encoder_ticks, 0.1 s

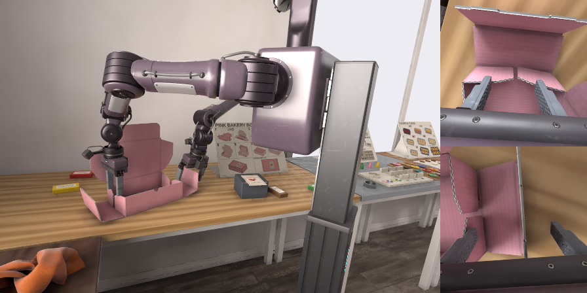R joints 88 19 -116 97 -56 -20 -2, 480 -34 854, 28 6 -96, -19 -97 -12, 110. L joints 92 35 -116 70 -67 10 26, 569 266 881, 0 0 -100, 98 -18 0, 66. Torso joints 773. Base. Camera -202 769 1261, 53 -81 -23, -83 -56 6
3055,2260,725,3153,1406,1821,2029,110,3091,2444,727,2841,1289,2162,2343,66,773,0,0,2048

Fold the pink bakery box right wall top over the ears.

3052,2246,730,3138,1402,1827,2029,110,3081,2441,724,2835,1301,2158,2342,66,772,0,0,2048
